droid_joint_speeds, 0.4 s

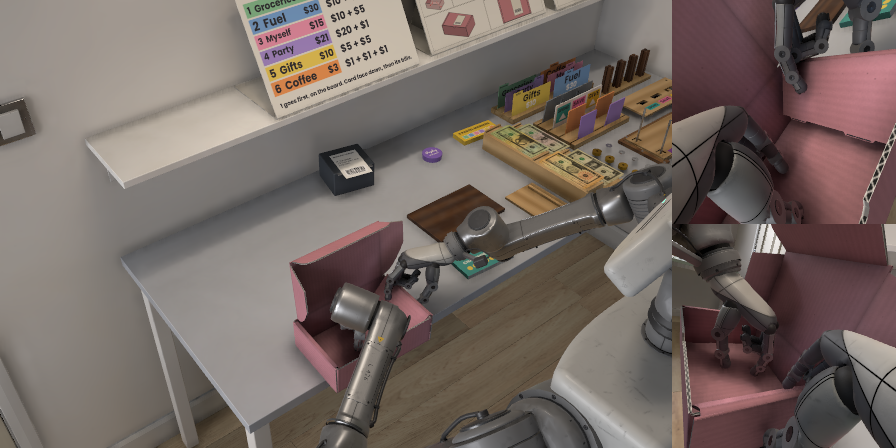R joints 54 54 -83 85 -31 15 119, 636 -106 56, -4 43 -90, 69 66 29, 28, tips 14 22 134, 16 87 135, 6 47 80, -11 43 71. L joints 35 20 -45 98 23 -71 26, 642 21 19, 1 0 -100, -85 53 -1, 20, tips 14 -26 134, 16 -76 136, 7 -47 80, -11 -43 71. Torso joints 704. Base. Camera -199 664 1198, 63 -45 -63, -60 -80 -3

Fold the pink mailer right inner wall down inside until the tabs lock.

[0.03, 0.05, -0.13, 0.17, 0.14, -0.41, 0.36, 0.75, 0.000, 0.000, 0.000, -0.001, -0.007, 0.000, 0.000, 0.000, 0.000, 0.000, 0.000, 0.000, 0.00, 0.00, 0.00, 0.00, 0.00, 0.00, 0.00, 0.71, 0.002, 0.000, 0.001, 0.000, 0.000, 0.000, 0.000, 0.000, 0.000, 0.000, 0.000, 0.000, 0.000, 0.000, 0.000, 0.000]
